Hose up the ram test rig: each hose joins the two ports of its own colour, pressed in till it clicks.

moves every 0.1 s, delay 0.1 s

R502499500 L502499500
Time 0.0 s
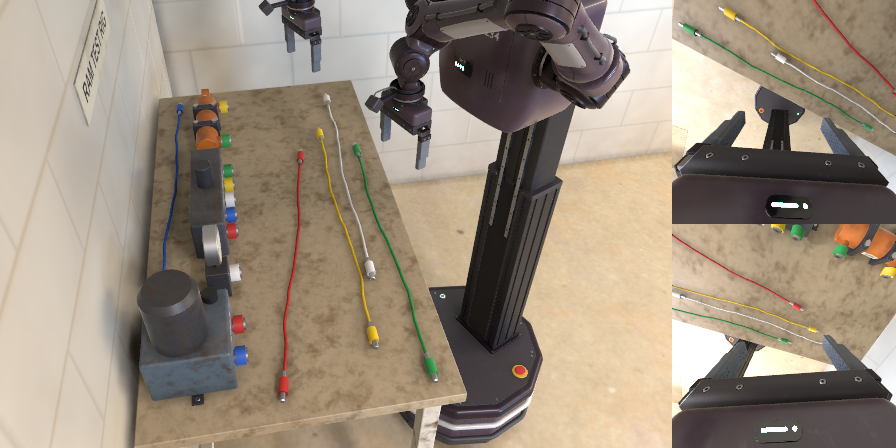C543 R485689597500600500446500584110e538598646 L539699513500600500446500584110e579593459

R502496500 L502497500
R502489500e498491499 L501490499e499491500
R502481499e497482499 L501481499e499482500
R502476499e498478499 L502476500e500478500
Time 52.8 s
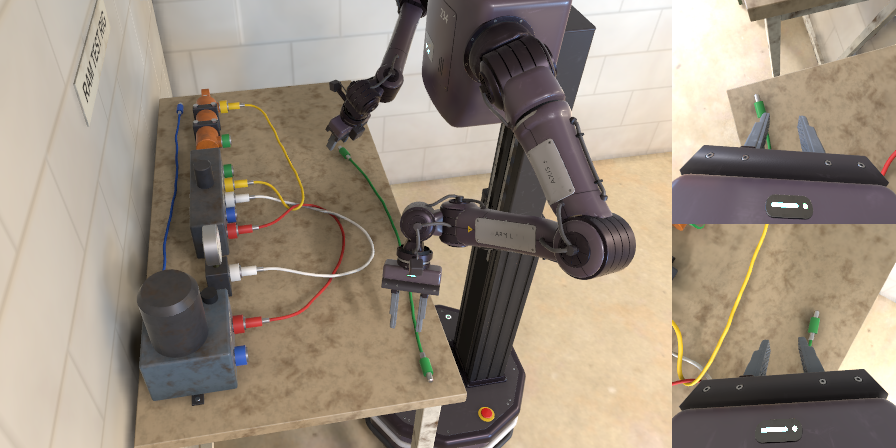C543 R506749596471588536574497567040e562668647 L539749436492588453402500517041e602666411

R518512524497514500500 L525512496504484500500
R512517516499513500500 L518517496502485500500
R505518507500510500500 L509517497501487500500
R500515503500506500500 L502514499500491500500
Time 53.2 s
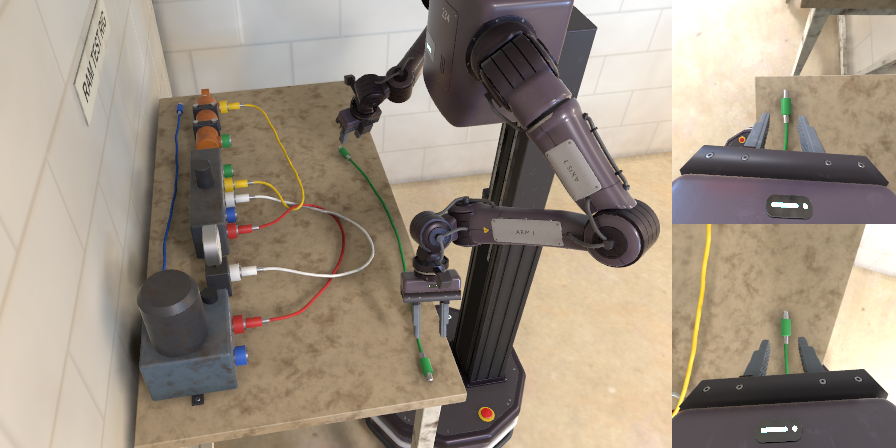C543 R514754606479590537587500550040e584672640 L550754435503591458400500492041e617673424

R500509501500503500500 L500509500
L500503500500499500500
L501500500
hold
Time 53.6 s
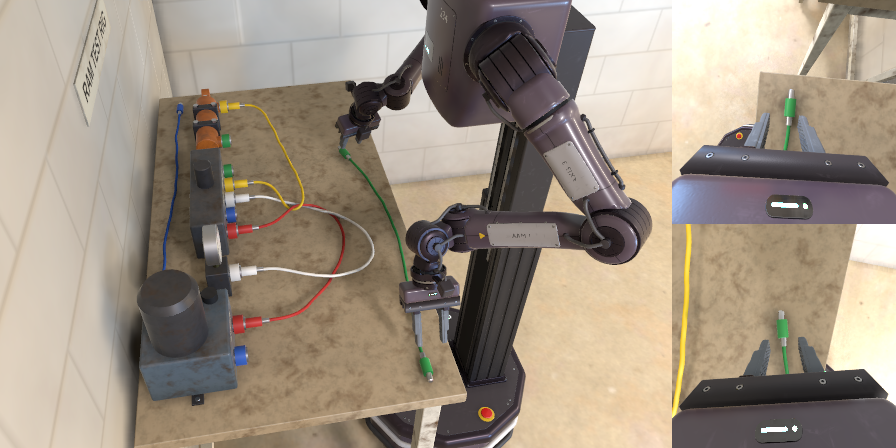C543 R514758607481590539589500545040e585674637 L551759434507591458401500484041e618676429

hold
hold
R497509503e509505492 L496507497
R494518508e517511481 L492515494500501500500
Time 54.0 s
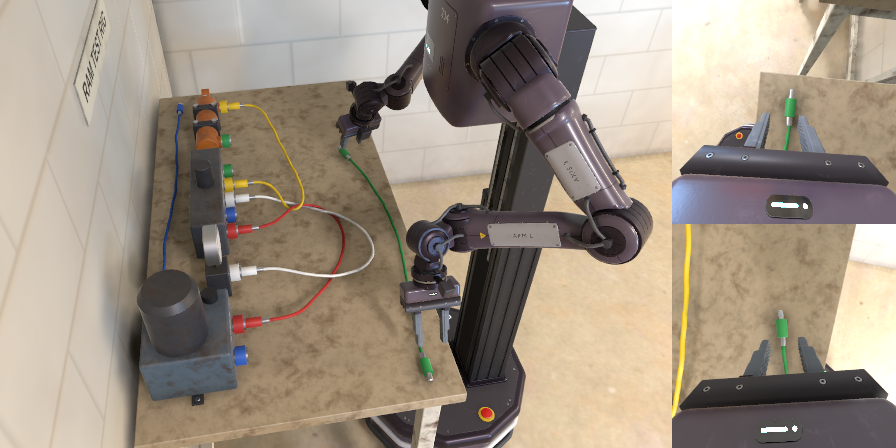C543 R514758607481590539589500545040e585674637 L551759434507591458401500484041e618676429

R494524511499500500500e519514476 L494522491e509514529
R494525511e515514476 L498525488e510513533
R496521509e508511482 L502522490e508511530
R497514506500500500500e503507489 L503516493
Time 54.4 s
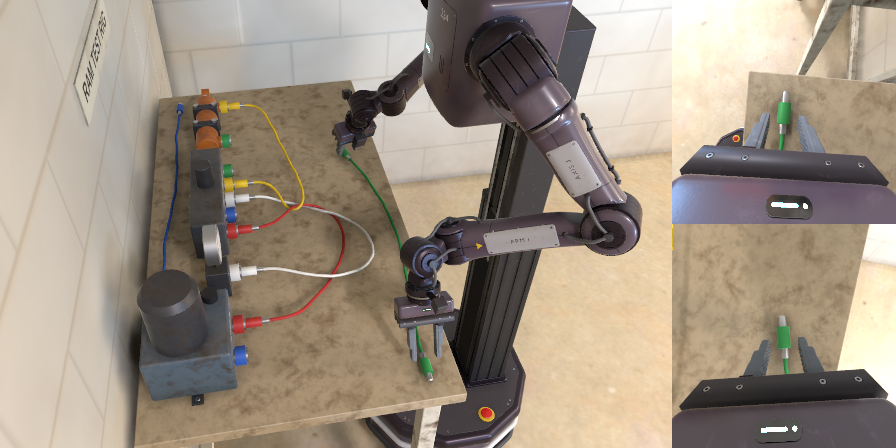C543 R511768611481591538589500545040e592680628 L548768430507591458401500484041e621683441

R499507503e501504495 L501508497
R499502501e500501499
R500500500
R500499500500500500460 L501500499500501500460
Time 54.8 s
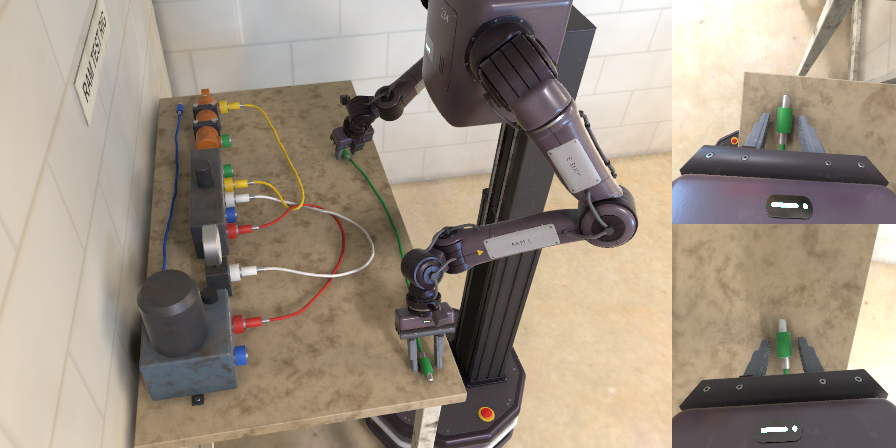C543 R510772613481591538590500545040e592682625 L549772429507591458401500485041e622684447

L501500500
hold
hold
R501500500
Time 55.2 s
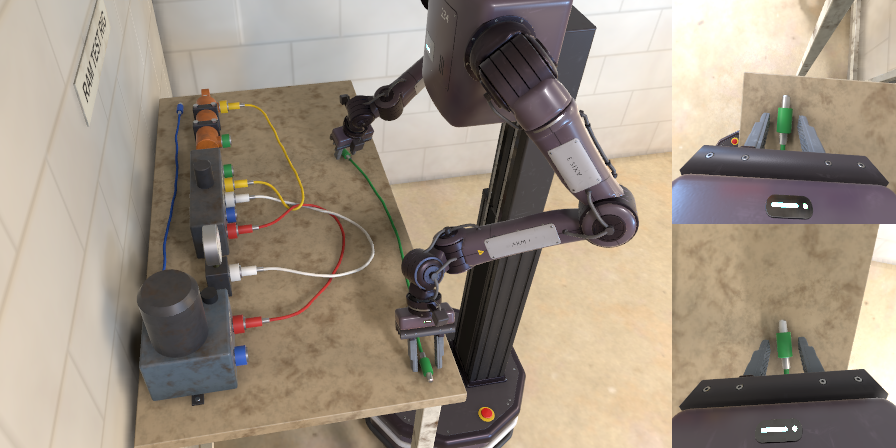C543 R510772613481591538590500545040e592682625 L549772429506591458401500485041e623684447

hold
hold
hold
R501498500 L500498500
R502488498 L500488502
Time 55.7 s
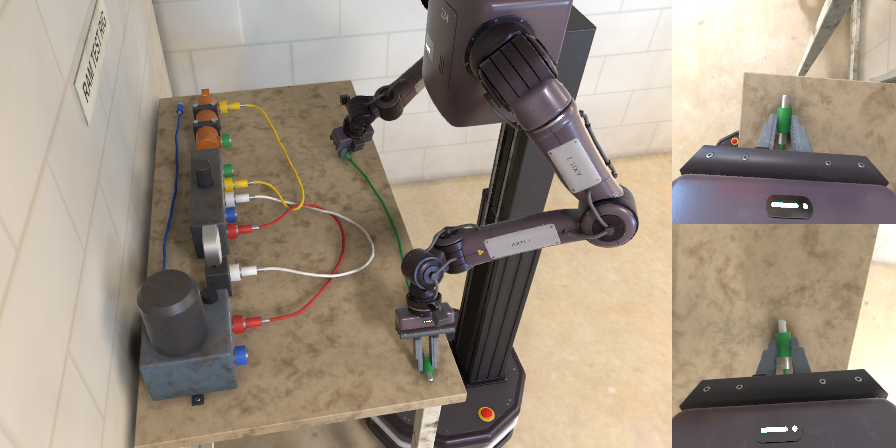C543 R510772613481591538589500545018e592682625 L549772429506591458401500485019e623684447

R502477496 L500476504
R503467494 L500467506
R504460493 L499461507
R504464493 L499464507
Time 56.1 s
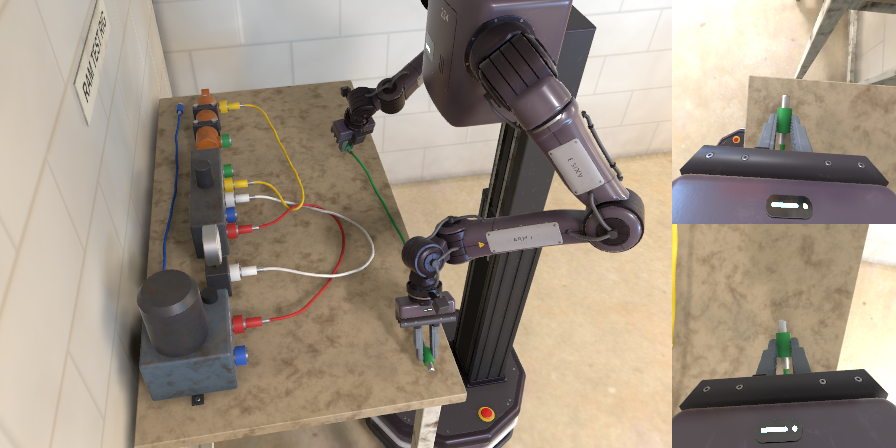C543 R511763611481591538589500545018e593678629 L548763430506591458401500486019e622680438

R503473494 L499473506
R502485497 L500485503500499500500
hold
hold
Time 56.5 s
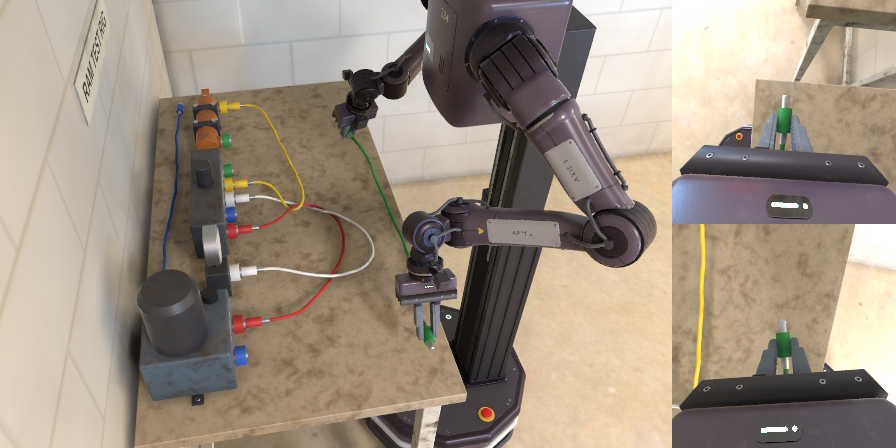C543 R512751609481591538589500545018e589672637 L548751433506591458401500485019e616672423

hold
hold
hold
B501498500
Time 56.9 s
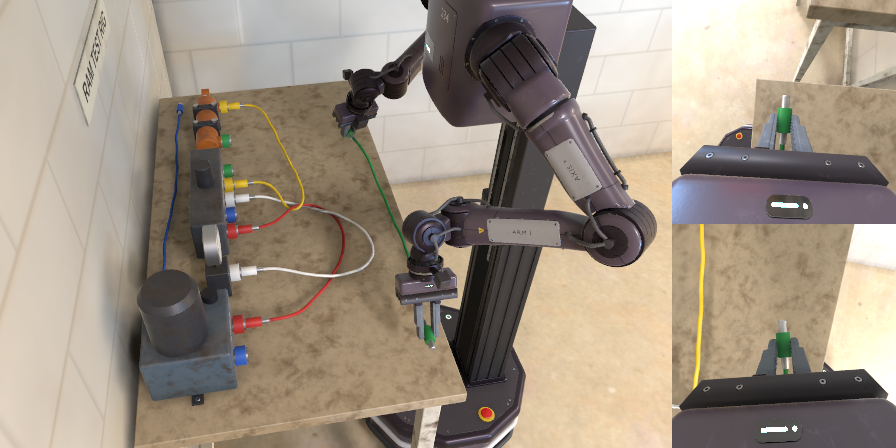C543 R512751609481591538590500545018e589672637 L548751433506591458401500485019e616672424

B504492500
B509482500
B513473500
B517464499
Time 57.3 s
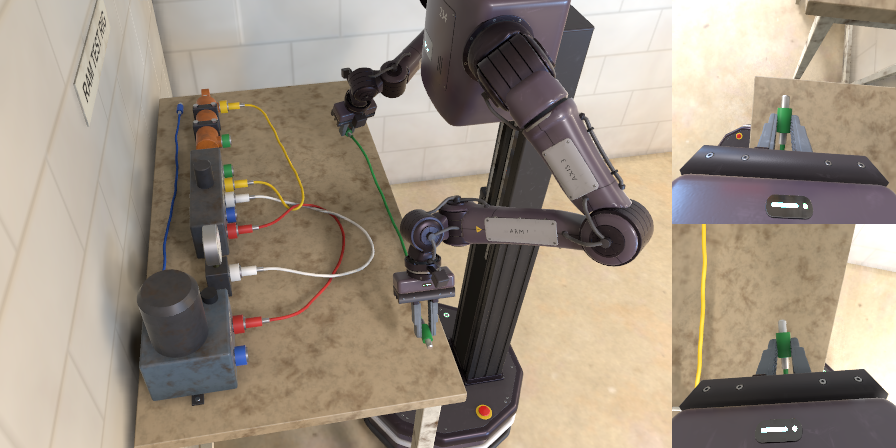C543 R510750611481590538589500545018e586672640 L546751435506591459401500485019e614673427

B521457499
B524451499
B526447499
B527443499
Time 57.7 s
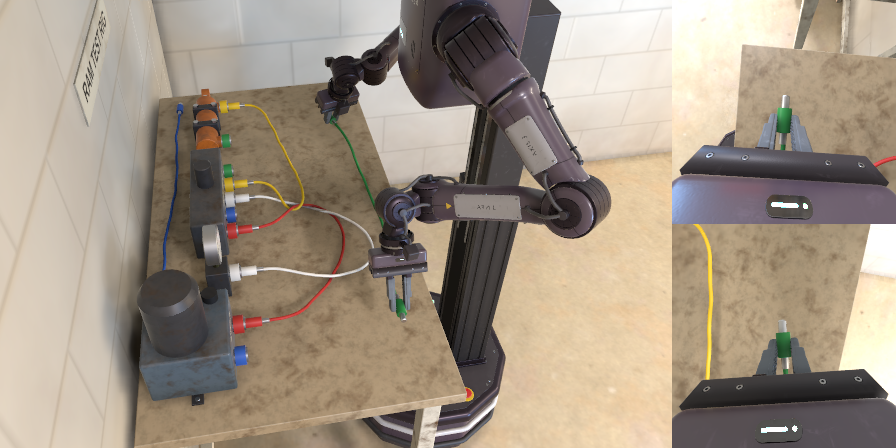C543 R498751629481591538590500544018e575672657 L534751453506591458401500485019e601672443

B528442499
B529441499
B528442499
B527444500
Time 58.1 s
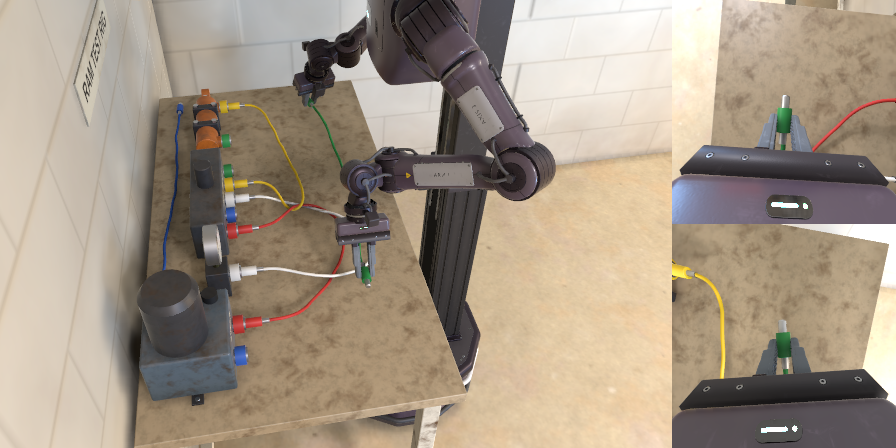C543 R482751653481591538590500544018e558672681 L517751476506591458401500485019e585673467

B525448500
B523454499
B519460499
B516467499
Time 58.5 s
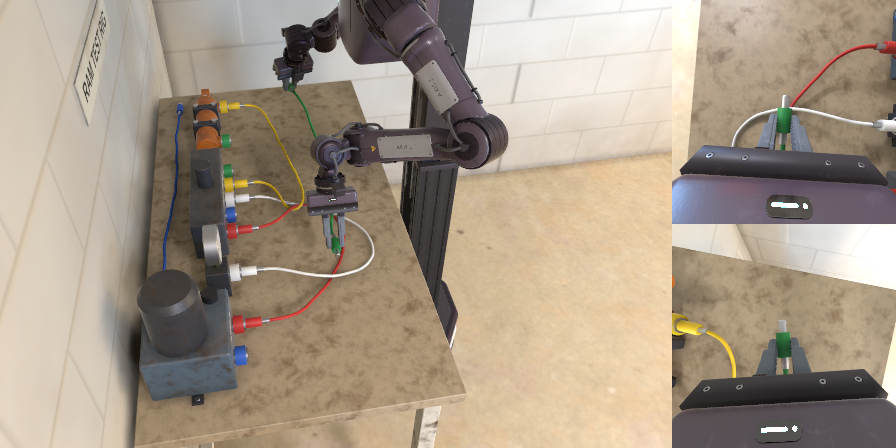C543 R467751675482591538590500544018e544672702 L501751498506590458401500486019e570672488

B512476500
B508485500
hold
hold
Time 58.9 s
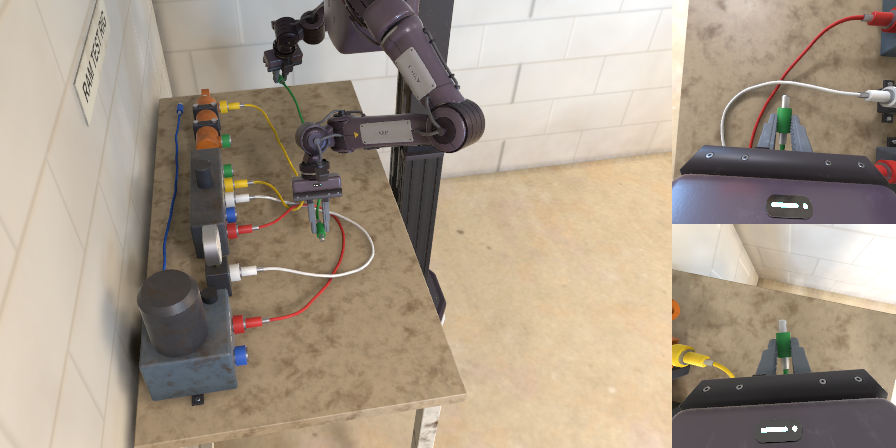C543 R460751686482591538590500544018e536672713 L494751509506590458401500486019e563672499

hold
hold
hold
hold
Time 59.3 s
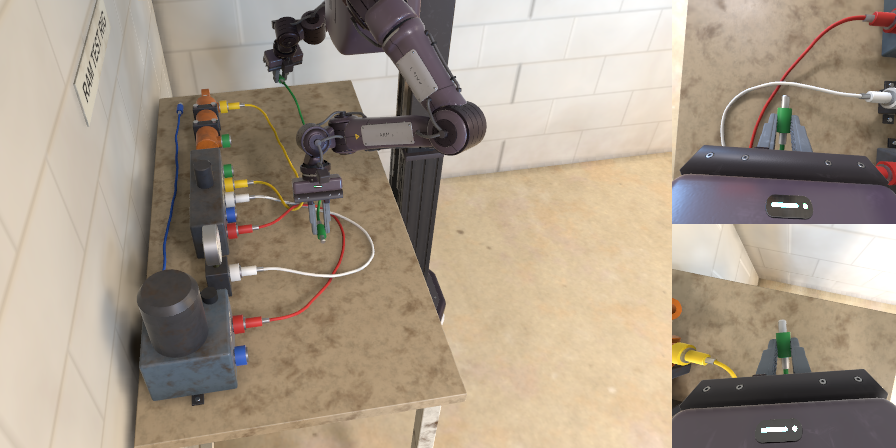C543 R460751684481591538590500544018e537672712 L495751508506591458401500486019e563672499

hold
hold
hold
hold
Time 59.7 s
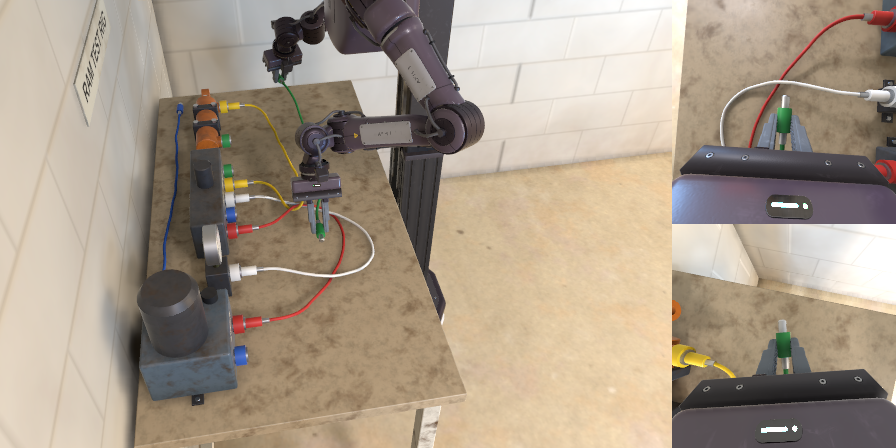C543 R460751685482591538590500544018e537672712 L494751508506591458401500486019e562673499

R499498494501497499500 L497499506500504499500
R498498491503495498500 L492497514499508497500
R495497488504492497500 L486496520498512496500
R494497483504490496500 L483496524498515496500
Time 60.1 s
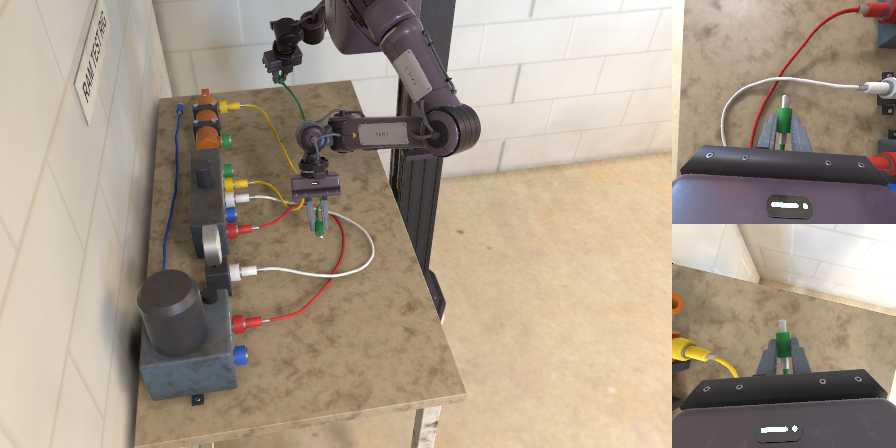C543 R460750683481590539588498547018e529671717 L493750511505590457400502492019e557671494

R495497478504488496500 L483496528499517496500
R496497476504486497500 L485497530500517496500
R497497473502485497500 L486498531500517497500
R497498472500484497500 L485498532501518499500
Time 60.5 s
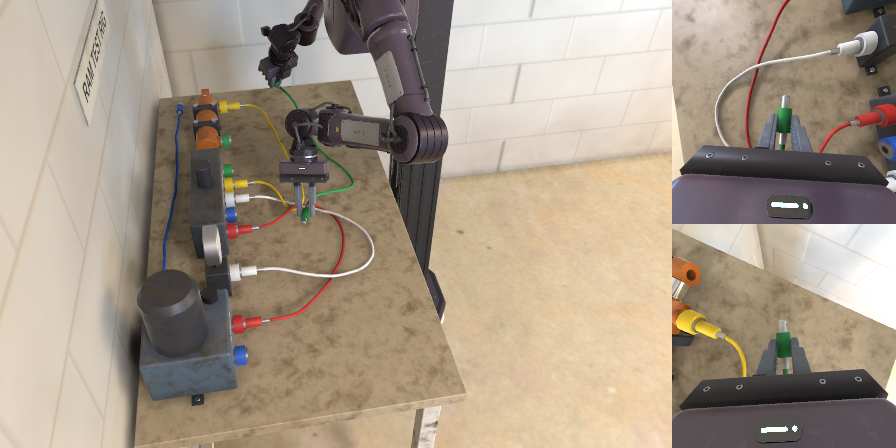C543 R456749674478588542578489562018e511669722 L485749523500589454402508516019e542671488

R497499470499484498500 L484499532502518500500
R497500470499484499500 L485501533502518500500
R497501470498484500500 L485502533502518500500
R498502470497484500500 L486502533502518501500
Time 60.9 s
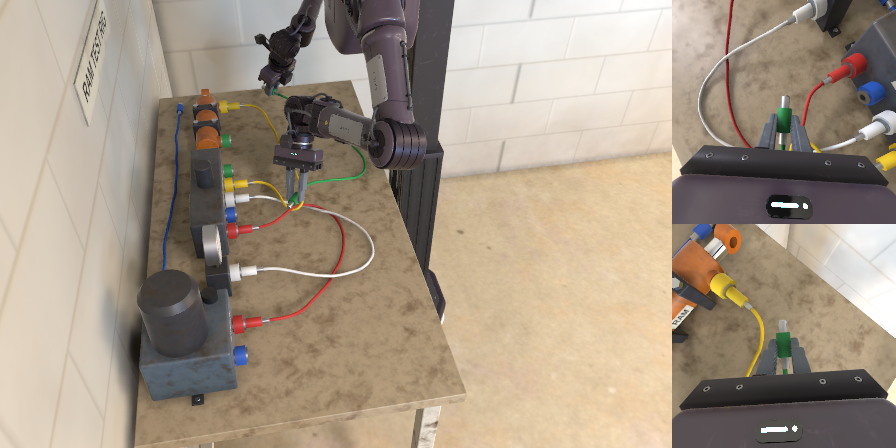C543 R455749662471589536560487579018e502671720 L478749537488589456410509543019e532676489

R499502470496485500500 L487503534503518501500
R500503470496485500500 L487503535503518501500
R501504470497484500500 L488503535503518501500
R501504470497484500500 L488504535503518501500
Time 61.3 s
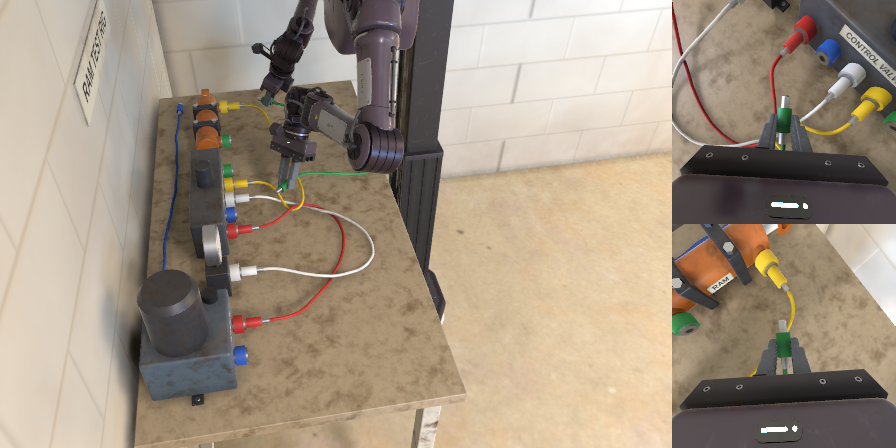C543 R453750648464590524539491592018e494672718 L471750552476590464426506567019e522680492

R501504469496485500500 L488504535502517501500
R501505469496485500500 L488504535502517501500
R500505469496485500500 L489504535503518501500
R499505471496485500500 L488504535503518501500
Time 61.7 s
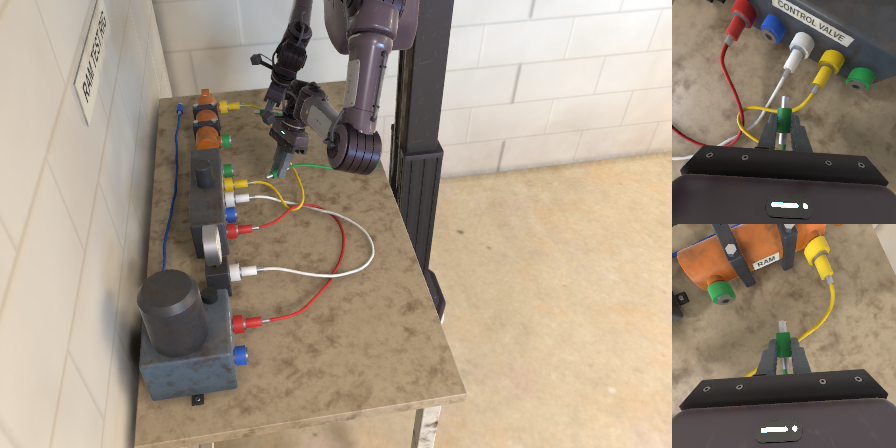C543 R453752635459591511516496599018e486674714 L465752567466591475446503584019e513684497

R495508473497485500500 L485506532502518501500
R489510476498486501500 L481509527501517501500
R484512482499490500500 L477512518501514500500
R481513488500493500500 L476513509501511500500
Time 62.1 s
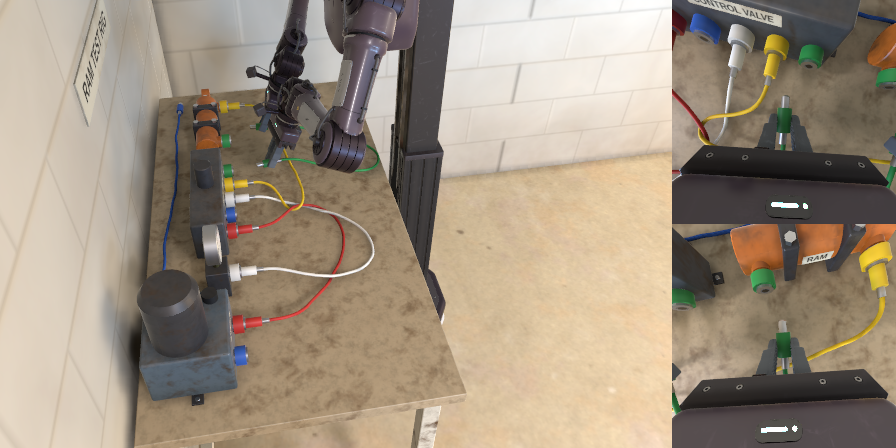C543 R450756623458591497493500600018e482678709 L458756581459591488471500596019e505687504

R483512494500495500500e497506492 L478513501500508500500
R485508496500497501500e495503494 L481511498500505500500
R491504498500498500500e499503496 L490506498
Re501502499
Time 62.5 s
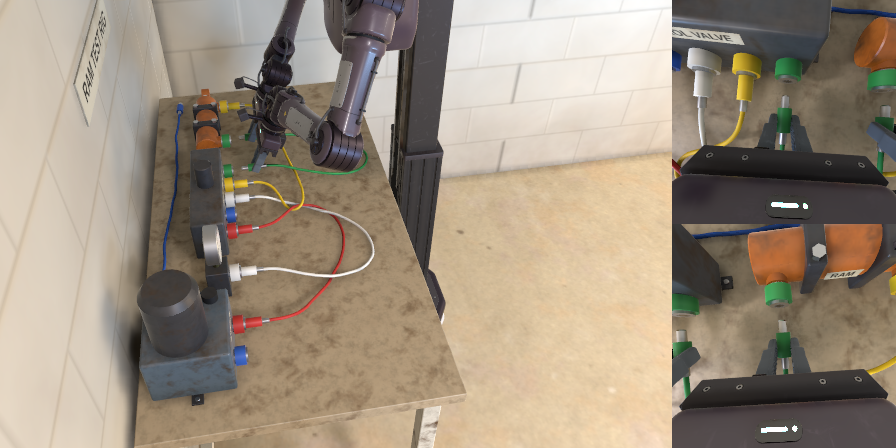C543 R441761619458591494485500599018e482681706 L447761583459591493484500599019e505689507

L502499500500500501500
hold
hold
hold
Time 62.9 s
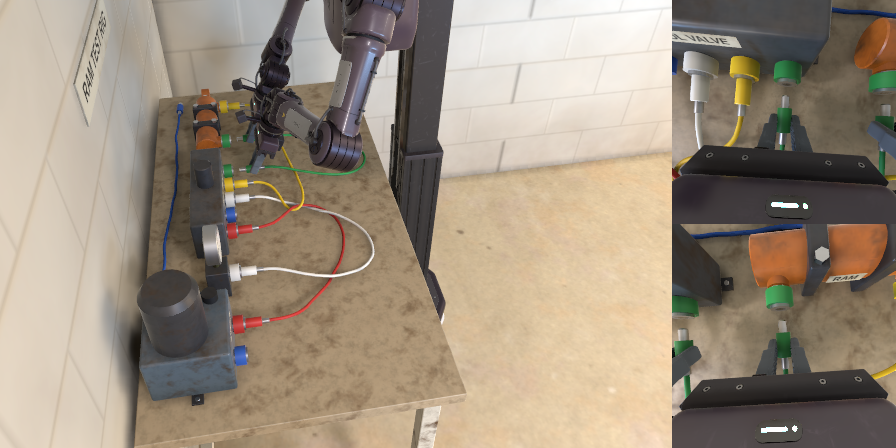C543 R441762619459591493484500599018e482681705 L447762583458591493484500599019e504689507

hold
R502500499
hold
hold
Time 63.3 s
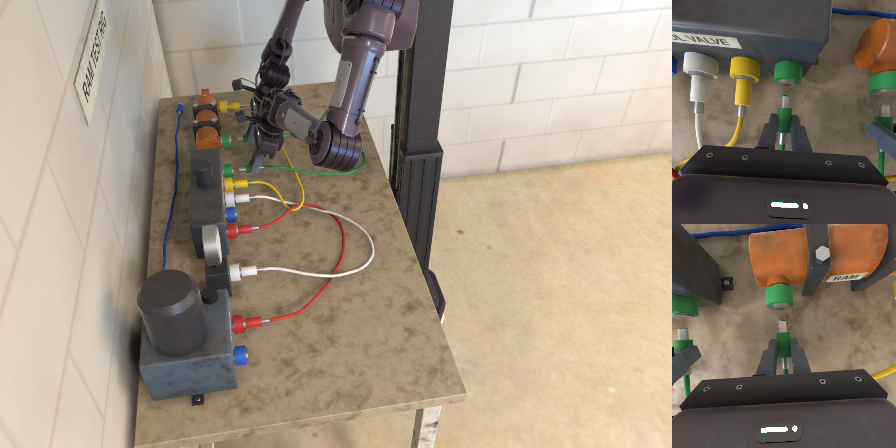C543 R441762619459591493484500599018e482681705 L447762583458591493484500599019e504689507

hold
R497499499 L497500499
R494498498500500501500 L494500498
R492499498 L493499498500501500500
R492499498 L492499498
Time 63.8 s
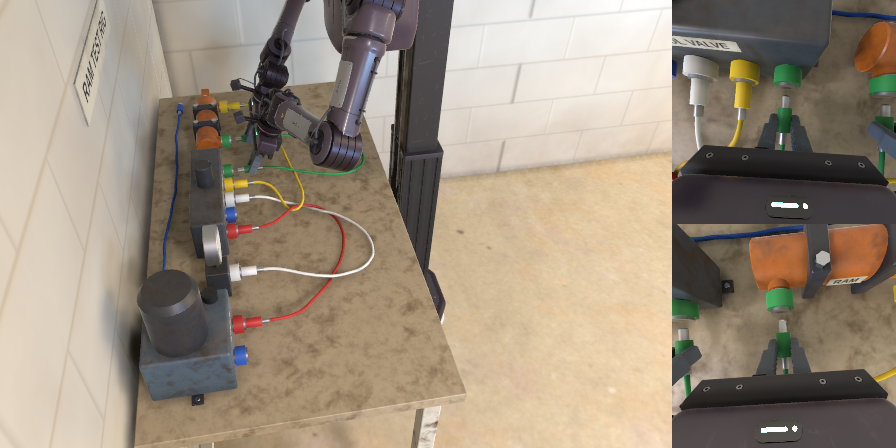C543 R439762619458591493484500599018e482682705 L445762583458591493484500599019e505689507

R493499498 L492499499500500500500
R493499499 L493500499
R491499499 L492499498e497501503
R488499498 L490499497
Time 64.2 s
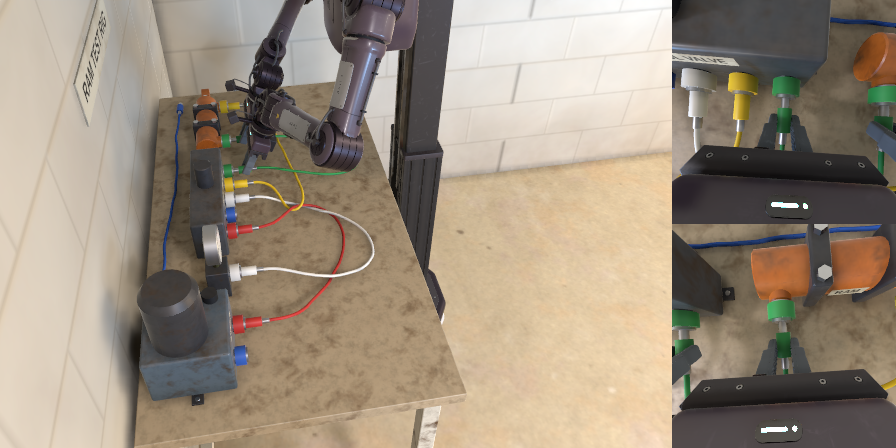C543 R436762618459591493484500599018e482683703 L441762582459591494485500599019e505690509

R485498497 L484500497
R481498497 L481500496
R478498496499500501500 L477500496
R475499495 L473500495
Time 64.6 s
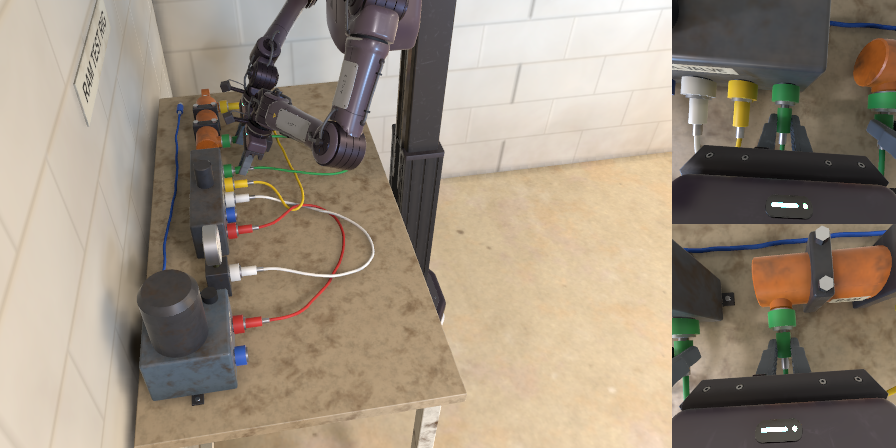C543 R433762618459591494484499599018e483685701 L439762582460591494486500599019e505691511

R476499496 L475500495
R477499496 L477500496
R484498497 L483500497
R491498498 L491500498
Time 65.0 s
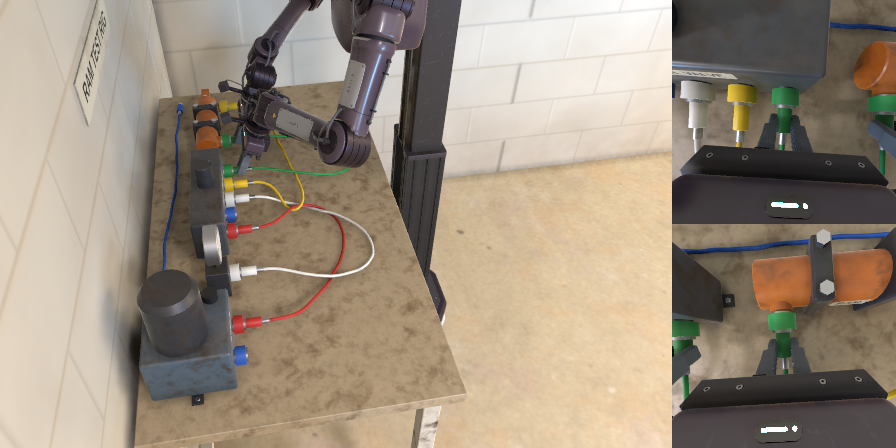C543 R432762617460591494483499599018e483687699 L438762582460591494486501599019e505692513

R498498499 L498500499
R504498500 L504500500
R504498500 L505499500
R504498500
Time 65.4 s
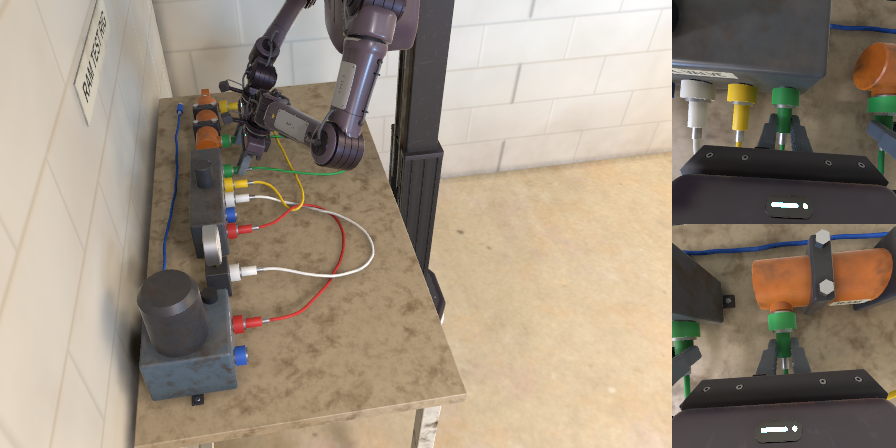C543 R432762617459591493484500599018e482685702 L438762582459591494485500599019e504691510

hold
hold
R503498500 B500500500
hold
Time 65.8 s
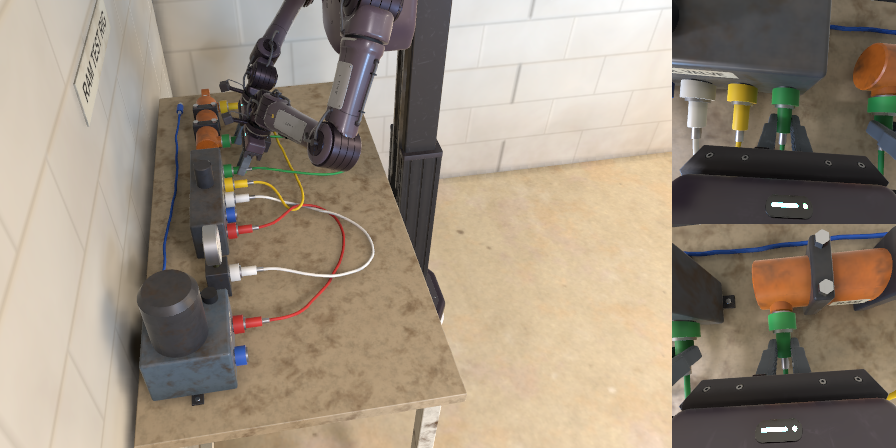C543 R432762617459591493484500599018e482684702 L438762582458591494485500599019e504690509

hold
hold
R503499500500500500522 L504499500500500500522
hold
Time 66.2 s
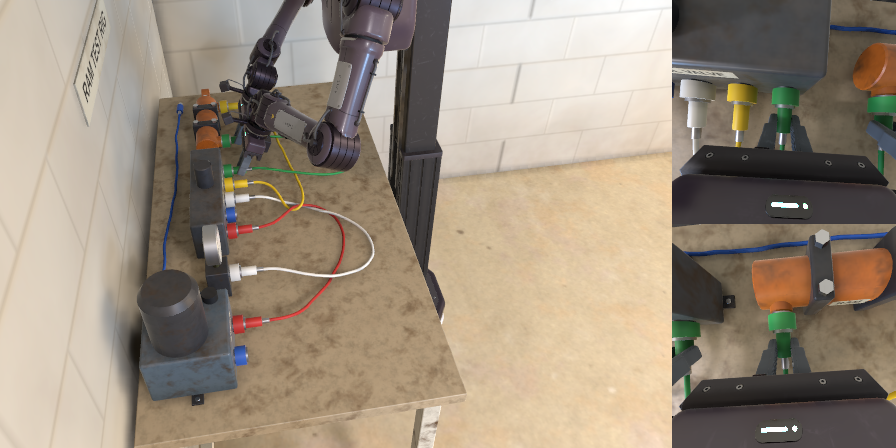C543 R432762617459591493484500599018e482684703 L438762582458591494485500599019e504690509

hold
hold
hold
hold
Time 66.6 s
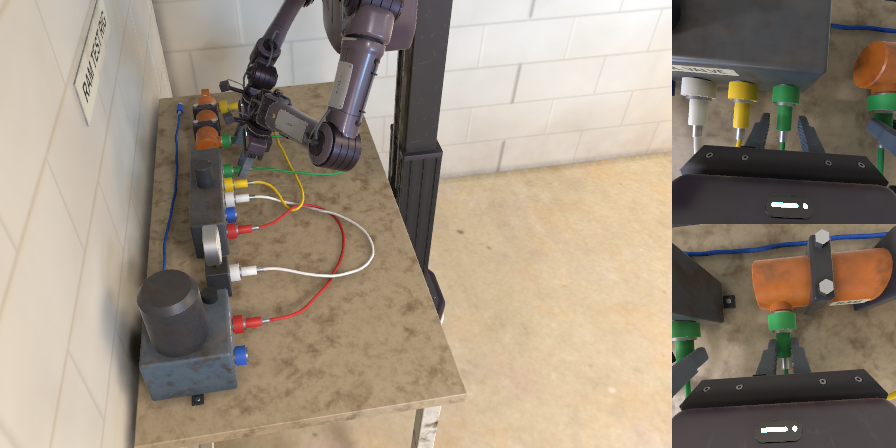C543 R432762617459591493484500599018e482684702 L439762582458591494485500599041e504690509

L501500500
hold
hold
hold
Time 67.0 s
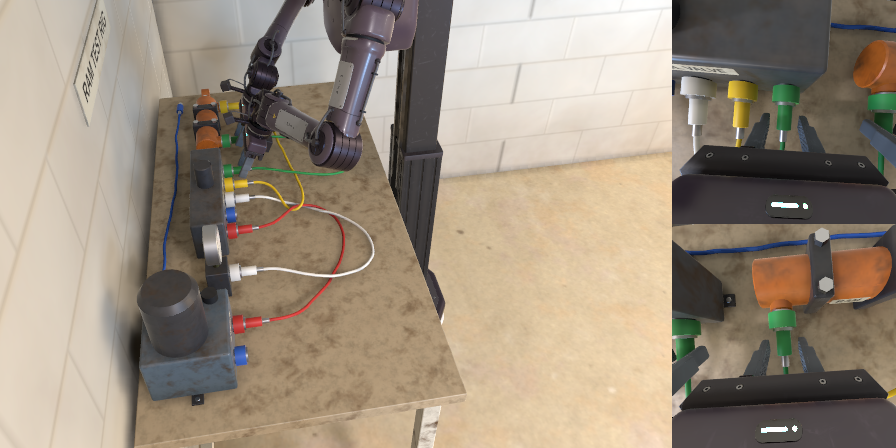C543 R433762617459591493484500599040e482684703 L439762582458591494485500599041e504690509

R503496500 L502495500
R508486501 L508485501
R512476504500501501500 L513474499500499501500
R514469509499504501500 L515465492501496502500
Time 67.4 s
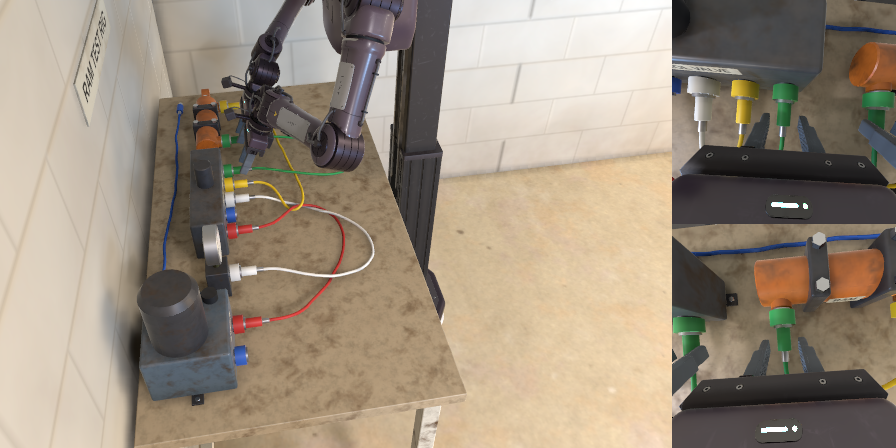C543 R435758618458591493484500599040e483684704 L441758582458591494485500599041e506690509

R511470515499509502500 L511463482502491503500
R504479520498513502500 L503470470502486504500
R497487523497516502500 L496478462502483504500
R494492525497517502500 L493482460502482504500
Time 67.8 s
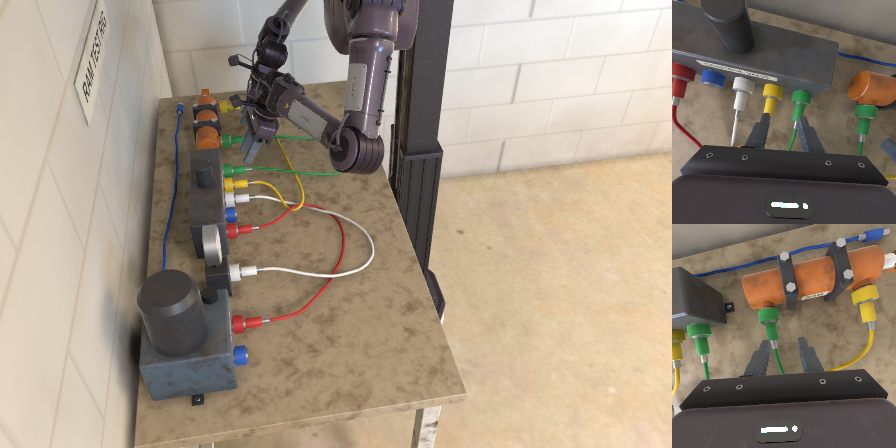C543 R438747625456590497499503600040e490681709 L444743572455589490469496595041e515689503

R494494526497517503500 L494482460502482503500
R495495526497517503500 L495481460501482503500
R495495526497517502500 L496482461500481503500
R494494525497517502500 L496482461500481503500
